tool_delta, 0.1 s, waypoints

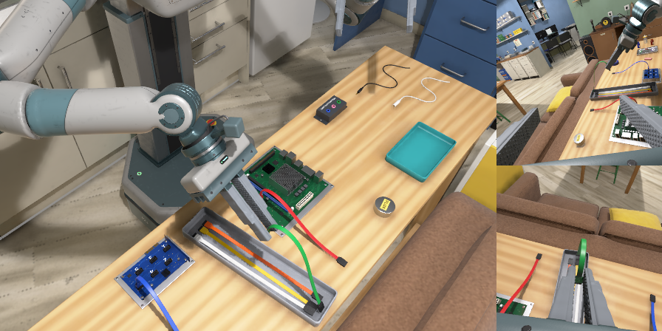R 42 656 399, 57 71 -41, -59 0 -81, 13. L 265 505 792, -17 31 -94, -94 23 24, 128. Camera 832, 1 77 64, 100 -2 0

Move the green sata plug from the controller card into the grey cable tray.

R397501482501458501487 L500500500500500500500
